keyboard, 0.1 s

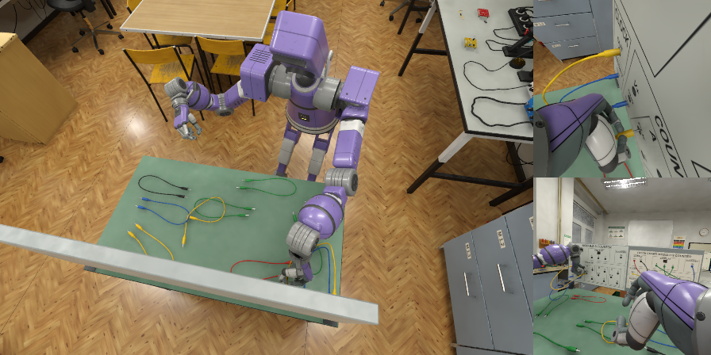R -307 785 632, 48 75 -45, -18 -42 -89, 10, tips 18 29 106, 18 65 108, 6 43 74, -10 40 66. L 23 855 98, -64 70 -30, -76 -64 13, 1, tips 18 -34 106, 18 -55 109, 6 -46 62, -10 -44 55. Base. Camera 1018, -4 87 49, 100 4 0

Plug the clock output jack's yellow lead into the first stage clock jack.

R> x1 L> s1 x1
